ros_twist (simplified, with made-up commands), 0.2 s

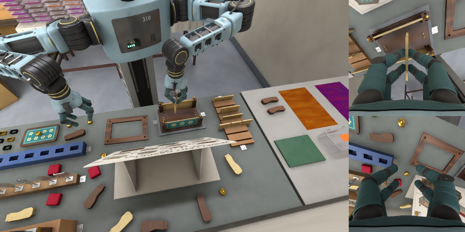R 313 -340 181, 0 0 -100, 0 100 0, 33, tips 19 -25 131, 19 25 131, -19 25 131, -19 -25 131. L 381 32 158, 0 3 -100, -60 -80 -2, 0, tips 18 7 130, 19 -7 131, -19 -7 131, -19 7 131. Base. Camera 786 -194 691, -50 27 -82, 47 88 -1

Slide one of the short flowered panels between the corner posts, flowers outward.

right_twist: {linear: {x: 0.000, y: -0.002, z: -0.001}, angular: {x: 0.00, y: 0.00, z: 0.00}}
right_gripper: {position: 0.033}
right_thumb: {thumb_x: 0.000, thumb_y: 0.000, thumb_z: 0.000}
right_index: {index_x: 0.000, index_y: 0.000, index_z: 0.000}
right_middle: {middle_x: 0.000, middle_y: 0.000, middle_z: 0.000}
right_ring: {ring_x: 0.000, ring_y: 0.000, ring_z: 0.000}
left_twist: {linear: {x: -0.041, y: -0.168, z: -0.055}, angular: {x: 0.02, y: 0.00, z: 0.83}}
left_gripper: {position: 0.000}
left_thumb: {thumb_x: 0.000, thumb_y: 0.000, thumb_z: 0.000}
left_index: {index_x: 0.000, index_y: 0.000, index_z: 0.000}
left_middle: {middle_x: 0.000, middle_y: 0.000, middle_z: 0.000}
left_ring: {ring_x: 0.000, ring_y: 0.000, ring_z: 0.000}
cmd_vel: {linear: {x: 0.000, y: 0.000}, angular: {z: 0.00}}
